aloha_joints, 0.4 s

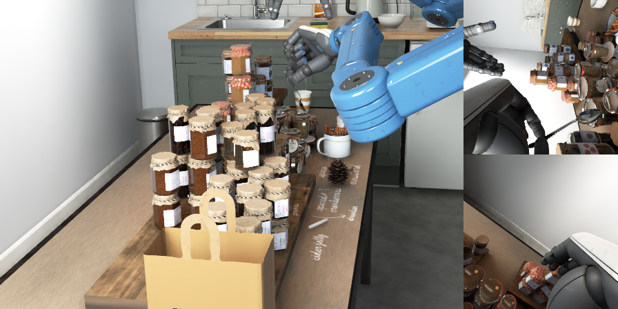R joints 52 58 -25 112 58 -95 32, 718 -419 465, 0 0 -100, 100 0 0, 136, tips 21 -15 175, 30 148 177, 6 149 178, -18 150 173, -40 147 146. L joints 63 19 -79 113 7 -61 11, 725 -171 324, 78 3 -63, -22 95 -23, 0, tips 24 -54 154, 27 -75 157, 9 -62 98, -14 -59 87, -30 -57 79. Torso joints 465. Camera 423 1662 728, 23 -92 -31, -97 -23 -4
[1.091, 0.337, -1.382, 1.979, 0.130, -1.069, 0.193, 0.00, 0.024, -0.054, 0.154, 0.027, -0.075, 0.157, 0.009, -0.062, 0.098, -0.014, -0.059, 0.087, -0.030, -0.057, 0.079, 0.904, 1.006, -0.430, 1.963, 1.019, -1.667, 0.559, 1.00, 0.021, -0.015, 0.175, 0.030, 0.148, 0.177, 0.006, 0.149, 0.178, -0.018, 0.150, 0.173, -0.040, 0.147, 0.146, 0.465]

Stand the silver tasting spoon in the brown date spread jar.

[1.241, 0.322, -1.445, 1.862, 0.202, -0.840, -0.012, 0.00, 0.025, -0.057, 0.153, 0.027, -0.071, 0.154, 0.009, -0.062, 0.098, -0.014, -0.059, 0.086, -0.030, -0.057, 0.078, 0.903, 1.007, -0.429, 1.964, 1.020, -1.666, 0.559, 1.00, 0.021, -0.015, 0.175, 0.030, 0.148, 0.177, 0.006, 0.149, 0.178, -0.018, 0.150, 0.173, -0.040, 0.147, 0.146, 0.465]
